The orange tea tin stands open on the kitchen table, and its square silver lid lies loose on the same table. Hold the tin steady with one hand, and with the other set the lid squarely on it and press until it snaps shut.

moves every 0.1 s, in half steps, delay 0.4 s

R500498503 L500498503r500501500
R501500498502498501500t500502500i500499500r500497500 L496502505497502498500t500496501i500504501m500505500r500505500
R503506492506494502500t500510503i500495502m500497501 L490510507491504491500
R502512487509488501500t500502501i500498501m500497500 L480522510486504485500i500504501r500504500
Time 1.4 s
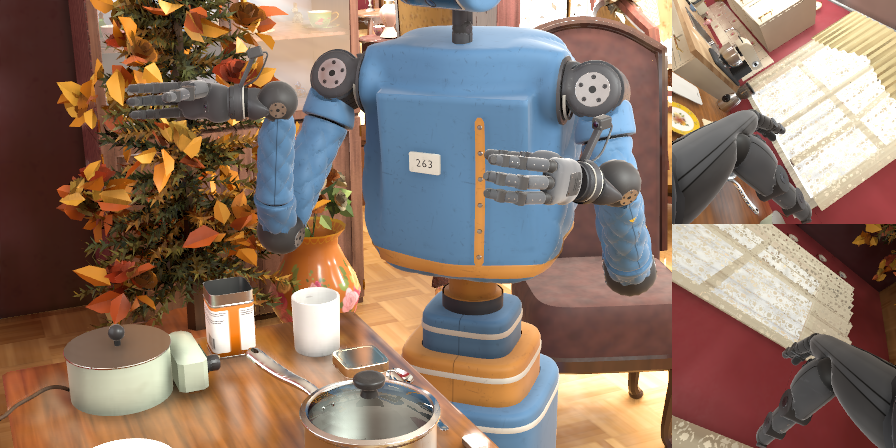C518 R420578690423492437436509577096t517487622i529606624m506607625r482607621e471653728 L556590605402483512511509599096t517513622i529394624m506393625r482393621e627657673

R502518480512484504500 L472530514484506481500
R503524475515480503500 L465536517480510476500t500499500
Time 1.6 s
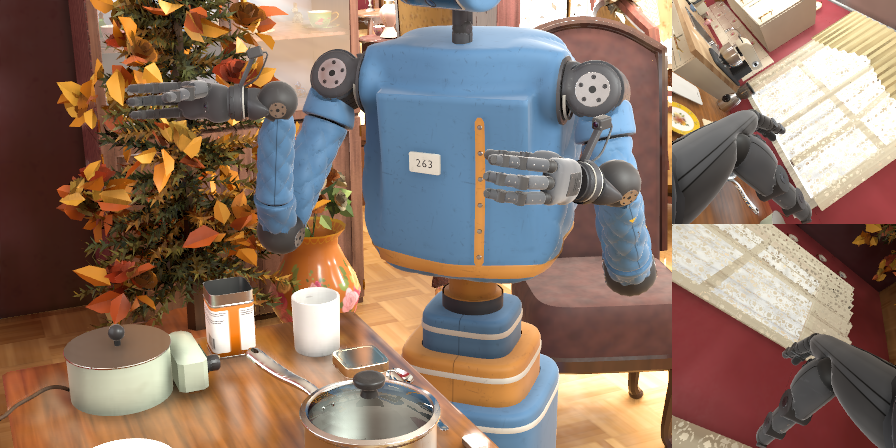C518 R420578690423492437436509577096t517487622i529606624m506607625r482607621e471653728 L556590605402483513511509599096t517513622i529394624m506393625r482394621e626657673

R504528474516478505500 L463540517477510474500
R507530473516478505500e492510549 L463540517477510474500
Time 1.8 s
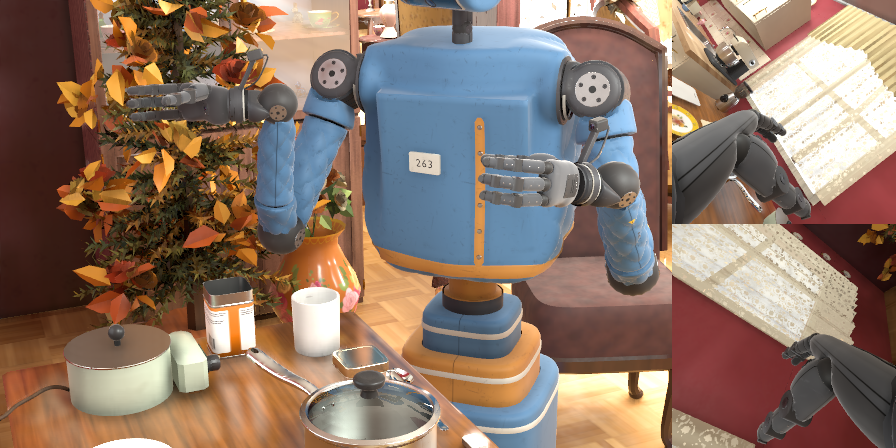C518 R420579688425493434434506575096t517492623i529603624m506606625r482604621e471653729 L554592605402488515513513598095t517509623i529398625m506397625r482398621e628657672

R509534474516478502500e490508547 L463540517476510472500
R509536474516476502500 L462542519476510472500
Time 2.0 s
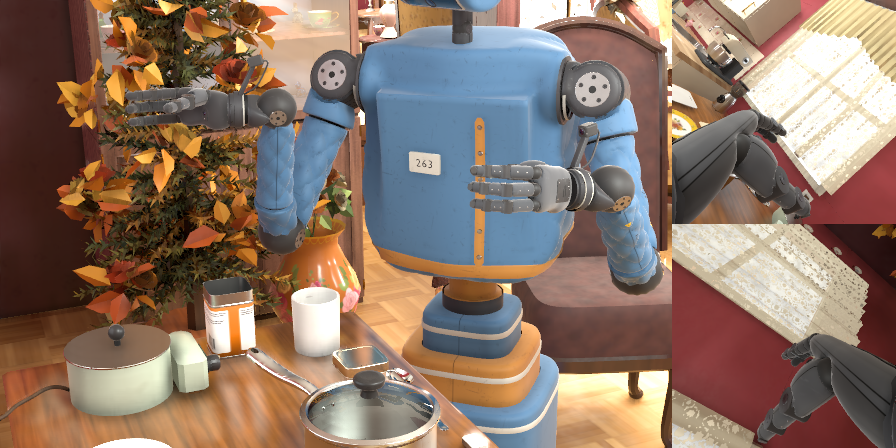C518 R420582685430496429429502570096t517490623i529603625m506604625r482604621e471654733 L550596607402497518517518597094t517509623i529399625m506398625r482398621e629657672

R510536475516476502500 L462542519477510474500
R514536478514476501500 L462540519477510474500
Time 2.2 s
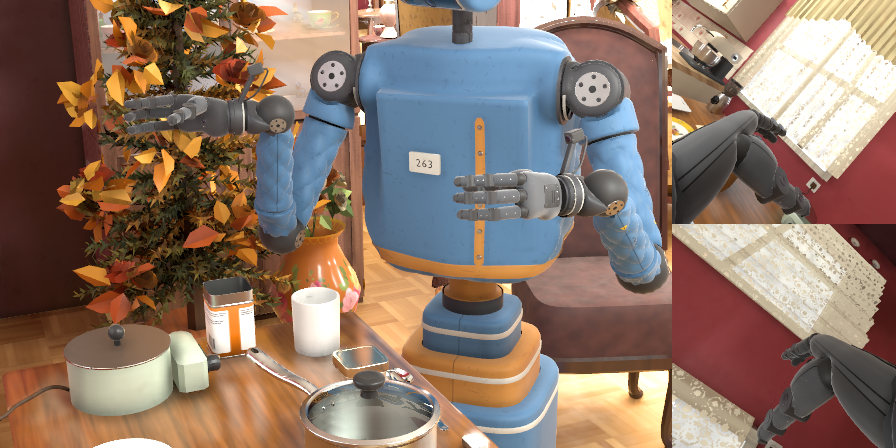C518 R421586682436500423423496564096t517490623i529603625m506604625r482604621e470656737 L546602609403509522523524594093t517508623i529399625m506398625r483398621e631656671

R514538478514476501500 L462542519476510472500
R515540479514476501500e489498546 L462544519476510472500
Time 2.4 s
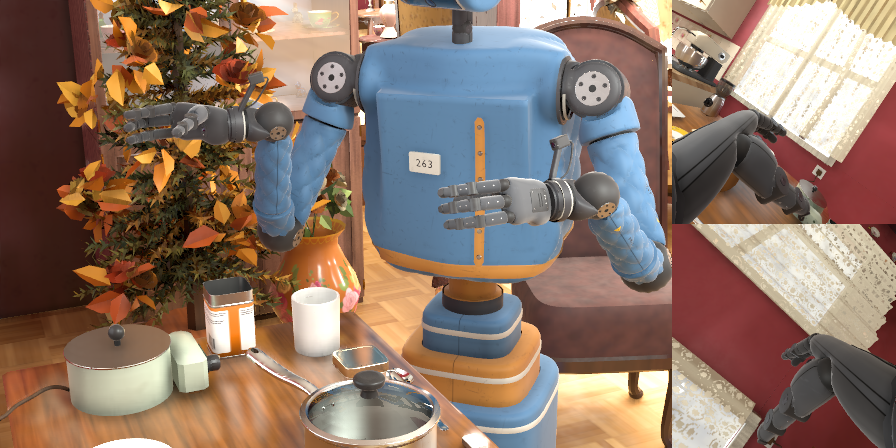C518 R422590678443504418418492556096t517490623i529603625m506604625r482604621e469657743 L542607611405521524530530590093t517508623i529399625m506398625r483398621e632654669

R516542482514476498500e486494547 L460542518477512474500
R517544483514476498500e489494546 L462542519477512474500
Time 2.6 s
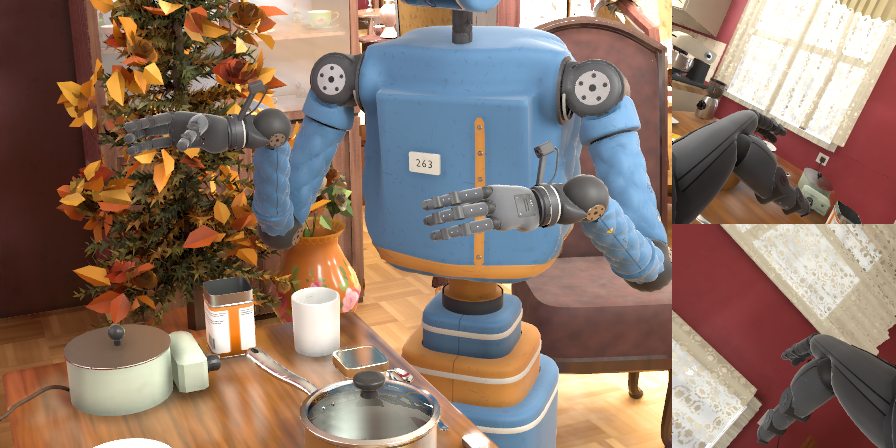C518 R424594675451509413413488548096t517490623i529603625m506604625r482604621e469657748 L537612613409533526537535586093t517508623i529399625m506398625r483398621e633653667

R519544484514476498500e490492545 L462544519476510472500
R521544485514474498500e490490545 L462544519476510472500
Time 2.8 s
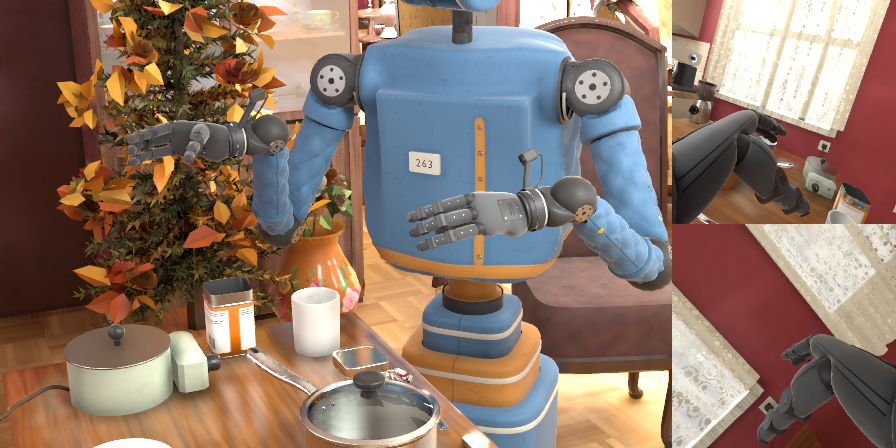C518 R425598673457513411410486541096t517490623i529603625m506604625r482604621e469658753 L534617614413542526542538583093t517508623i529399625m506398625r483398621e632652665

R522544486512474497500e487488545 L462544519477510474500
R524546490512476494500e486486544 L463546520477510474500
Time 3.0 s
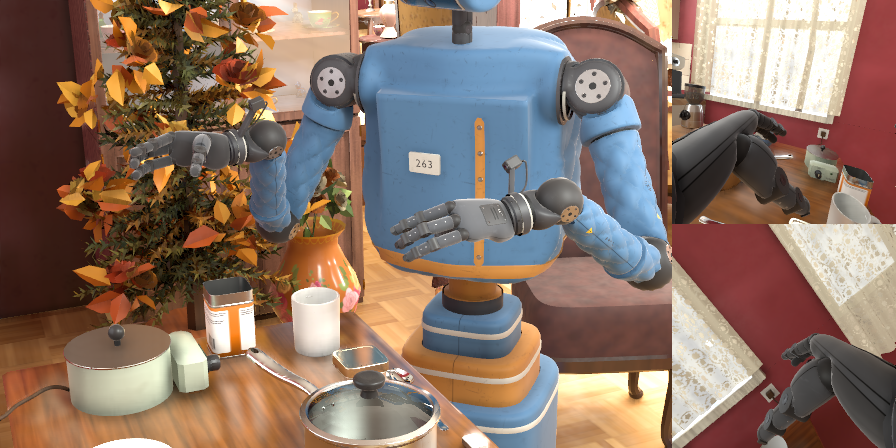C518 R427605670468519407406484530096t517490623i529603625m506604625r482604621e467657759 L528623617421555525552540575093t517508623i529399625m506398625r483398621e631651663

R525546493512476494500 L463546520476510472500
R526546494512474494500 L464546519476510472500
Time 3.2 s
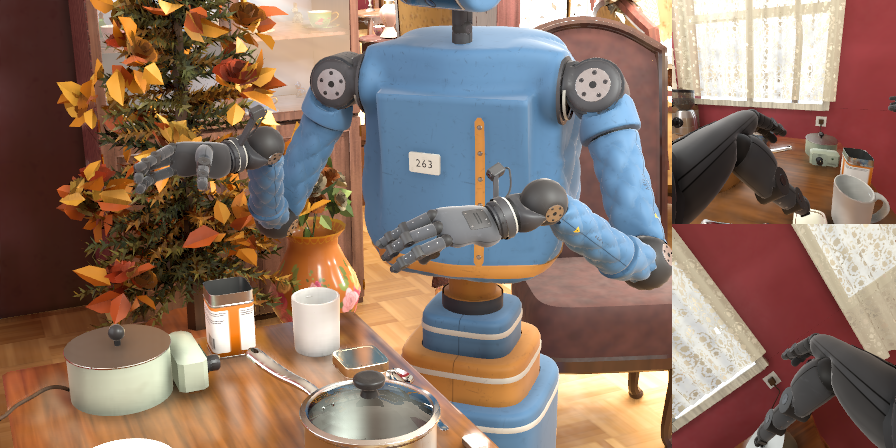C518 R430610668477525406403484520096t517490623i529603625m506604625r482604621e466657764 L524629619428566522559541569093t517508623i529399625m506398625r483398621e629650660

R526546494512474494500 L464546519477510474500
R527544497510476493500 L466548520477510474500
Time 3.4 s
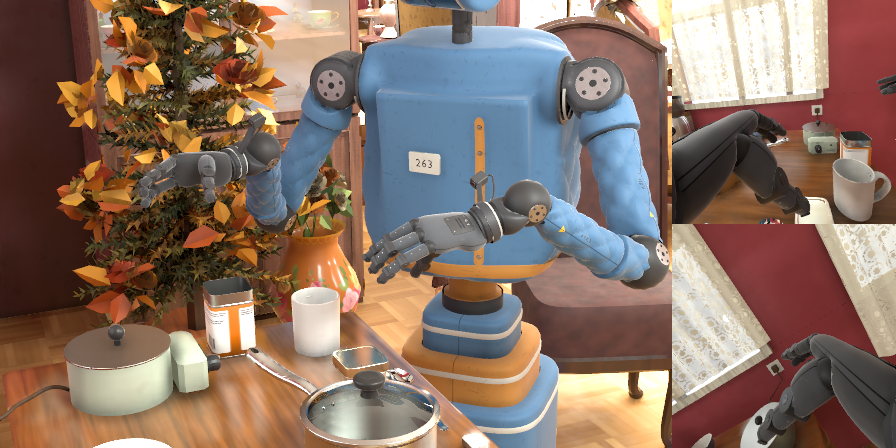C518 R432614666484528405402484512096t517490623i529603625m506604625r482604621e465655769 L521633620434573520564541565093t517508623i529399625m506398625r483398621e627649659

R527544500510476493500e477474535 L467550518474510474500
R526540502509478491500 L472548514478508476500
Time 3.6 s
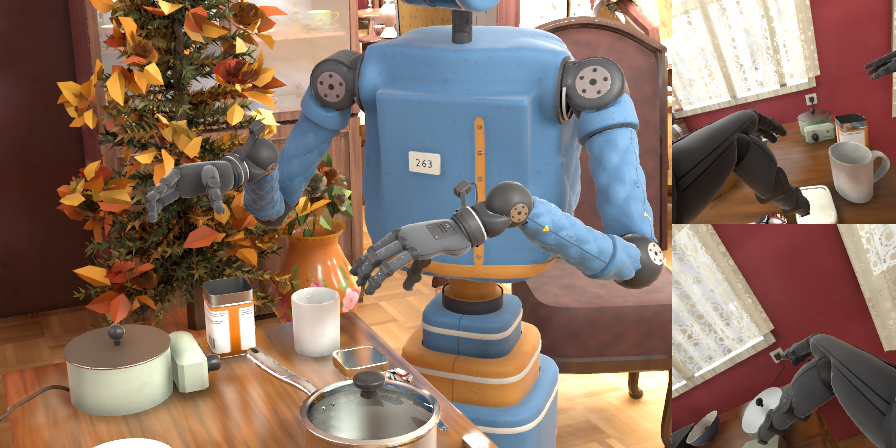C518 R436621665496534406401487499096t517490623i529603625m506604625r482604621e464654774 L516641622445583513573539557093t517508623i529399625m506398625r483398621e624648657

R523534502509480491500 L478542514481508479500
R519526501507484493500 L487534511485508484500
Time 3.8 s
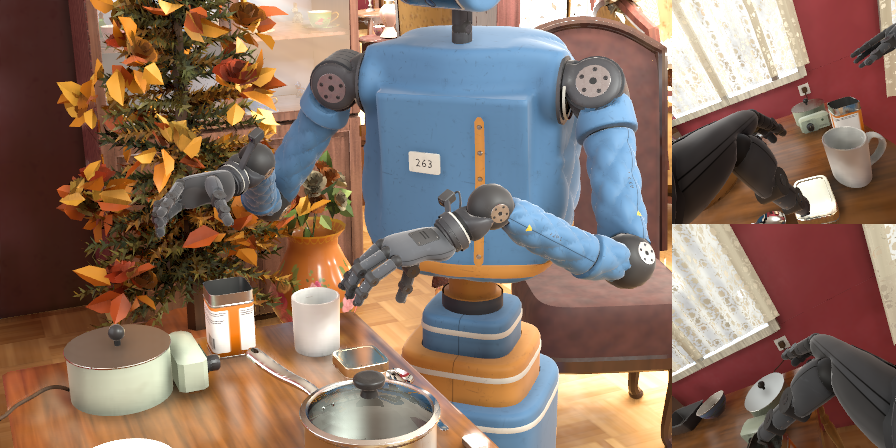C518 R438626665504537407401489491096t517490623i529603625m506604625r482604621e462651778 L513645624452587509577537552093t517508623i529399625m506398625r483398621e620647656

R513516502504490495500 L495526506489504487500
R510508503502494497500 L499514502493502493500
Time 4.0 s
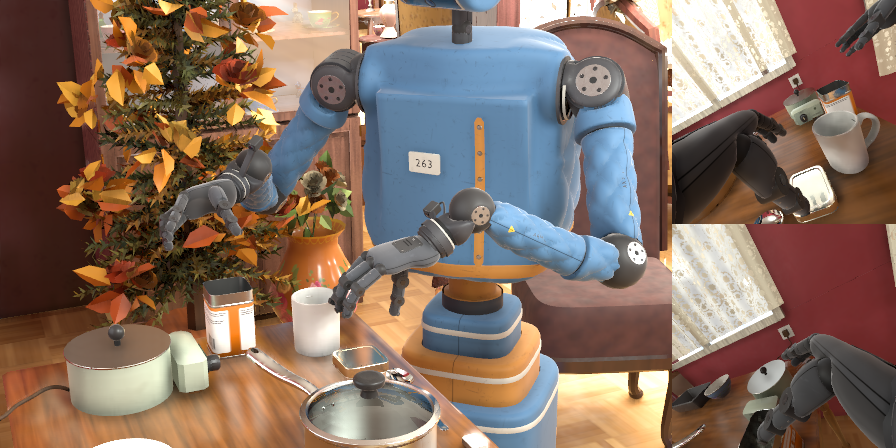C518 R441631664514540410402493482096t517490623i529603625m506604625r482604621e460649783 L510651625462592502583533545093t517508623i529399625m506398625r483398621e616647655

L502502501
hold
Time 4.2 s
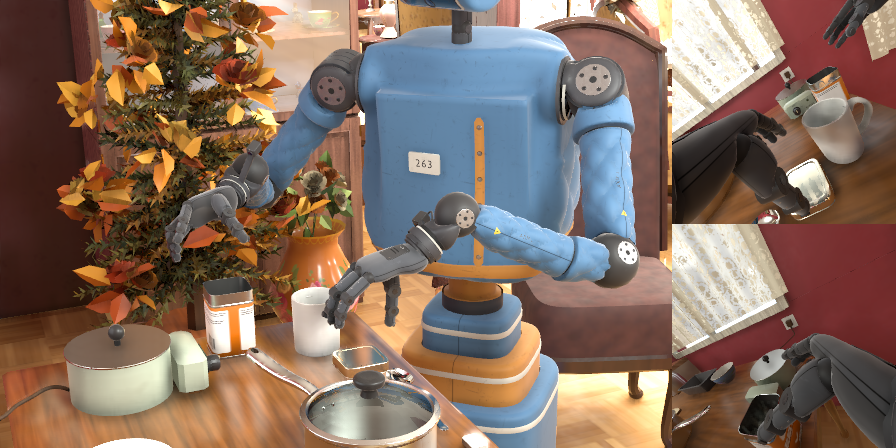C518 R444636664524543413404498473096t517490623i529603625m506604625r482604621e458646785 L507658627471596495588528539093t517508623i529399625m506398625r483398621e613646655

hold
L502498501
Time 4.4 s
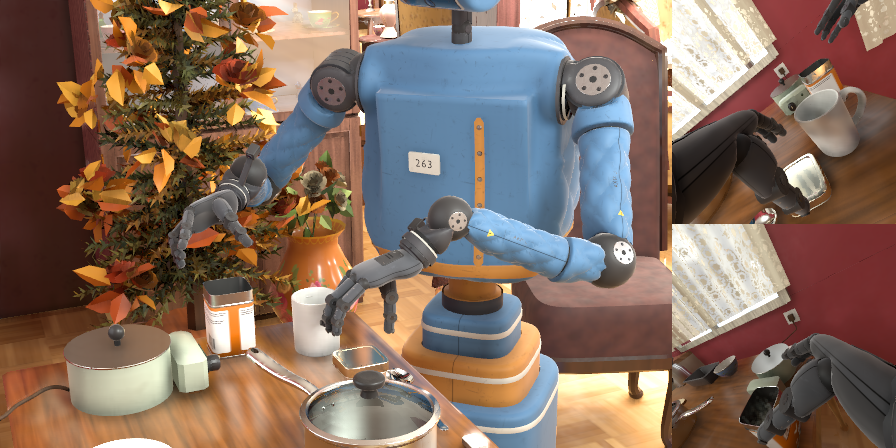C518 R446638665527543414405500470096t517490623i529603625m506604625r482604621e457645787 L506660627475597492589526537093t517508623i529399625m506398625r483398621e612646655

hold
hold
R504494501 L503496502
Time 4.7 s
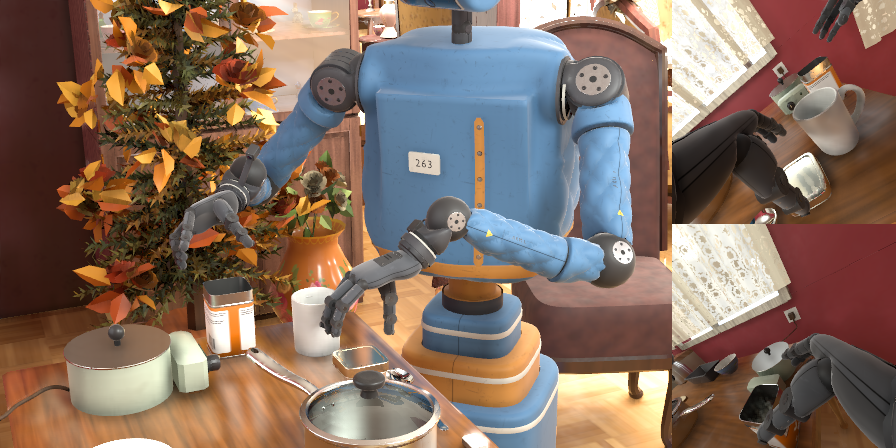C518 R446638665528544415405500469096t517490623i529603625m506604625r482604621e457644787 L506661627476597491589526537093t517508623i529399625m506398625r483398621e612646655

hold
R503496502
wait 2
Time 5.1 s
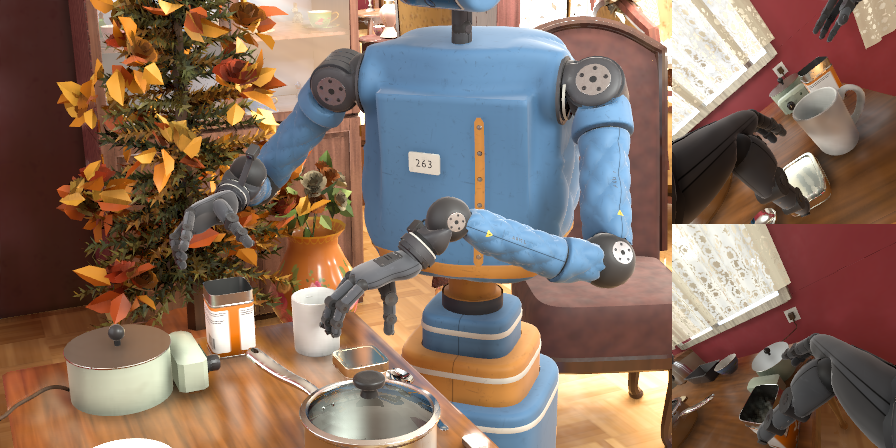C518 R446638665528544415405500469096t517490623i529603625m506604625r482604621e457644787 L506661627476597492589526537093t517508623i529399625m506398625r483398621e612646655

R505510494 L500504500504502498500
R508528486 L498510499508502496500
R508544479 L498518499512502494500
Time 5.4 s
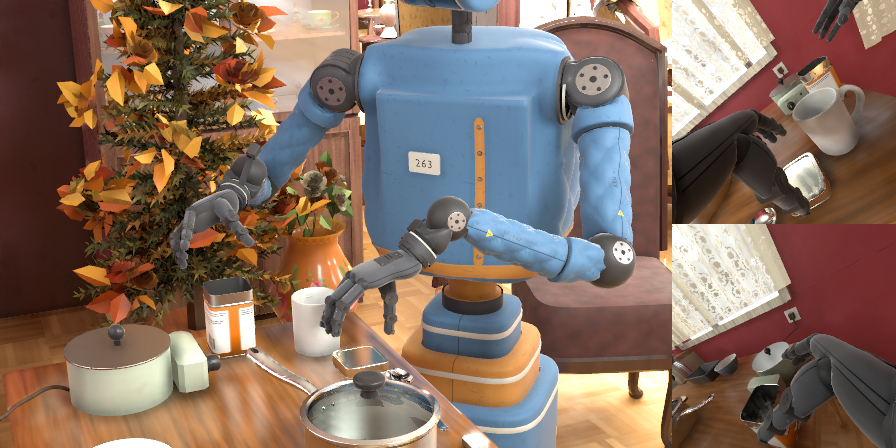C518 R446638665528544415405500469096t517490623i529603625m506604625r482604621e457644787 L506661627476597492589526537093t517508623i529399625m506398625r483398621e612646655

R510554473e524524478 L500524500514502491500
R513564468 L501528498517504487500
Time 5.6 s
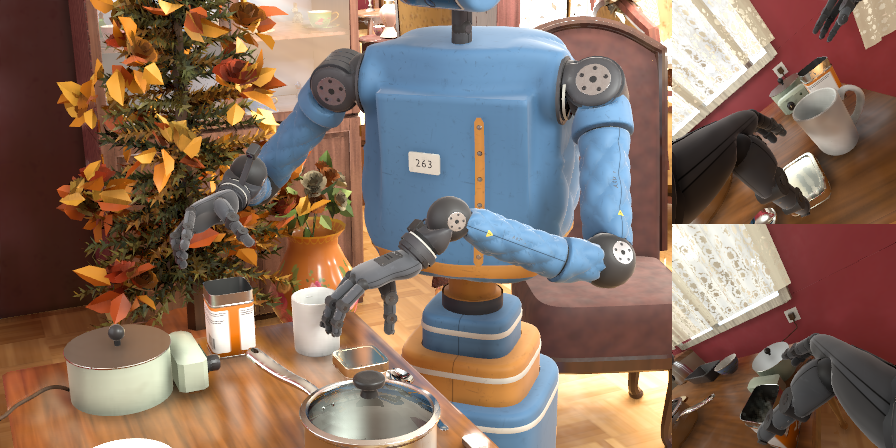C518 R446638665528544415405500469096t517490623i529603625m506604625r482604621e457644787 L506661627476597492589526537093t517508623i529399625m506398625r483398621e612646655

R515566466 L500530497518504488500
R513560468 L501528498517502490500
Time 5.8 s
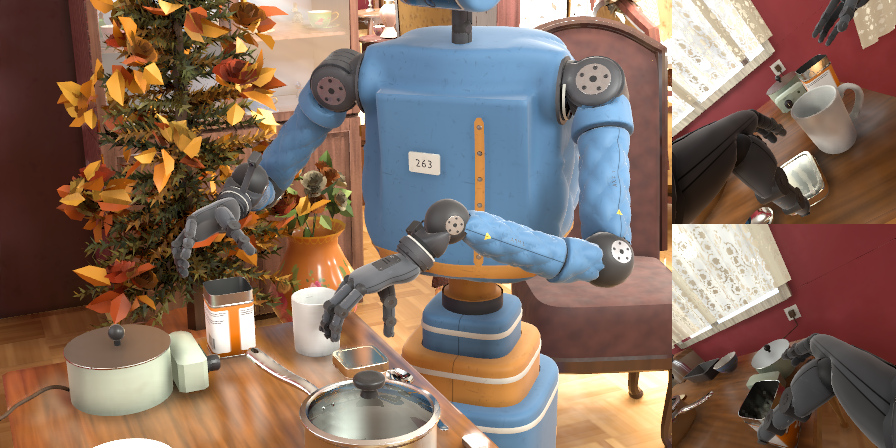C518 R447643662528544415405500469096t517490623i529603625m506604625r482604621e458646786 L506663627478597496590522537093t517508623i529399625m506398625r483398621e611646654

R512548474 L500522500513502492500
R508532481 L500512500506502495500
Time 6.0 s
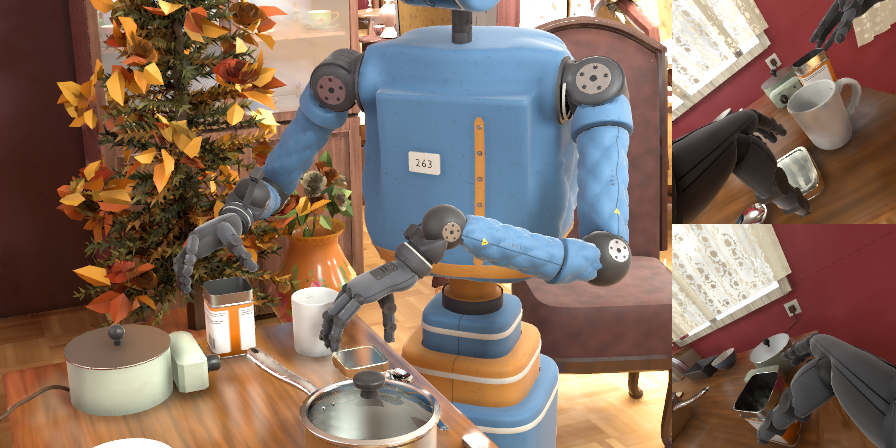C518 R448649659528544415405500469096t517490623i529603625m506604625r482604621e461649784 L506666627482598502592516537093t517508623i529399625m506398625r483398621e609645654

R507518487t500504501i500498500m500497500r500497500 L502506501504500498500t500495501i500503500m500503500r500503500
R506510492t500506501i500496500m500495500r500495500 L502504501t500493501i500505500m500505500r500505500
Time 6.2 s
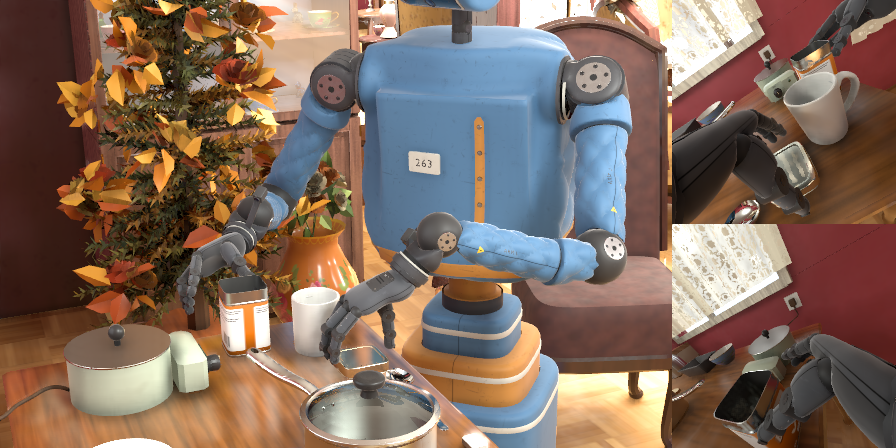C518 R449656656528544415405500469096t517490623i529603625m506604625r482604621e465653781 L506669627486599508592510537093t517508623i529399625m506398625r483398621e607644653

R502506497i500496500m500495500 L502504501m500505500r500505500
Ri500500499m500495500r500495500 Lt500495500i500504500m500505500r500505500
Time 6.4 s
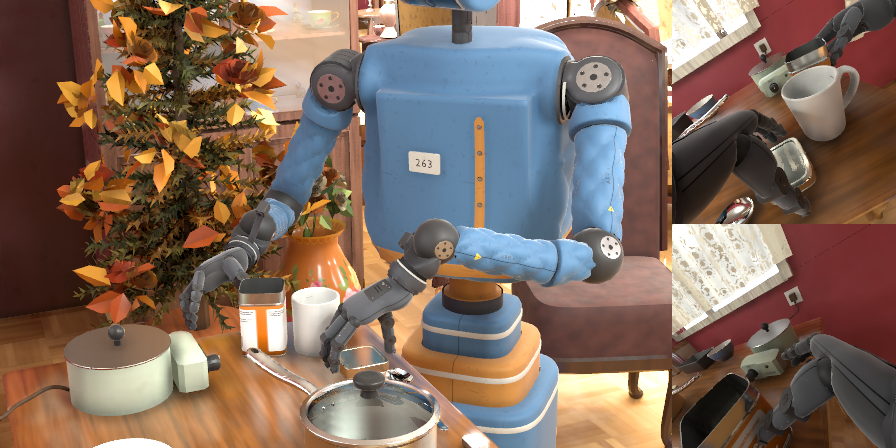C518 R450662652528544415405500469096t517489623i529603625m506604625r482604621e469655778 L506672627490598514593505536093t517508623i529399625m506398625r483398621e606643652

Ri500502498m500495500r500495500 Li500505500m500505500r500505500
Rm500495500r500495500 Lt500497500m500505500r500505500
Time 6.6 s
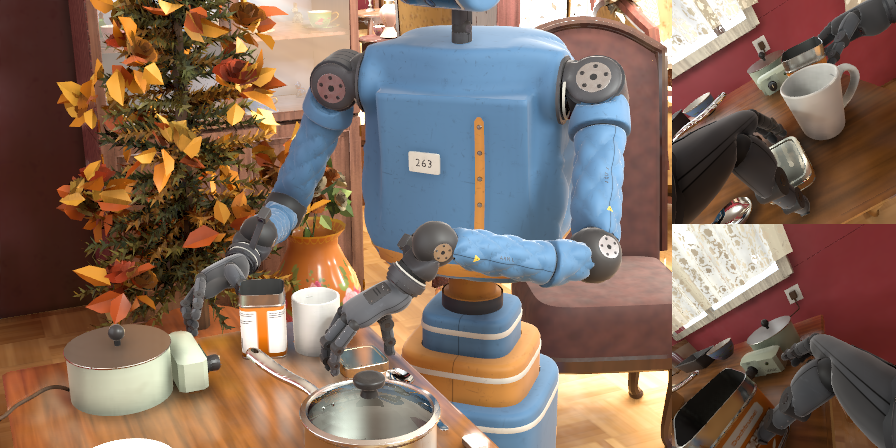C518 R451664651528544415405500469094t517491623i528600625m506602625r482602621e470656776 L506673627490598515593504536089t517506623i528401625m506399625r483400621e605643652

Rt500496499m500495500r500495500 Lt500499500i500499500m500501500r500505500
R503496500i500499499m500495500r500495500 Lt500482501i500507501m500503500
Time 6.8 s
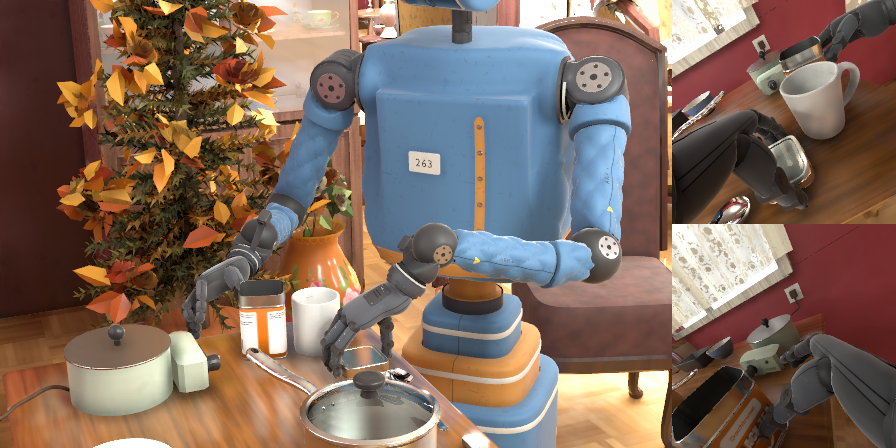C518 R451665650528544415405500469087t517494623i528595627m506599625r483599621e471657776 L506674627490598515593504536082t517501624i528404625m506403625r483403621e605643652

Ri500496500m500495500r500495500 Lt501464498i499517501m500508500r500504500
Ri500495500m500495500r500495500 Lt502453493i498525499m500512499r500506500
